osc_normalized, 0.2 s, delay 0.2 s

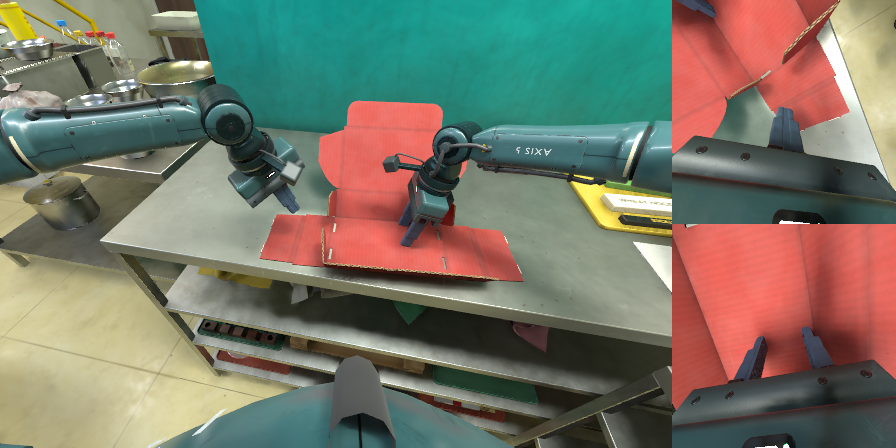R 536 -115 17, 1 23 -97, 100 -3 1, 49. L 516 115 90, 25 -28 -93, -58 72 -37, 0. Base. Head 4 44. Camera 110 5 434, 72 5 -69, 6 -100 0

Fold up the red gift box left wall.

[0.000, 0.000, 0.000, 0.000, 0.000, 0.000, 0.09, 0.009, 0.085, -0.032, 0.041, 0.096, 0.215, 0.99, 0.000, 0.000, 0.000, 0.000, 0.000]
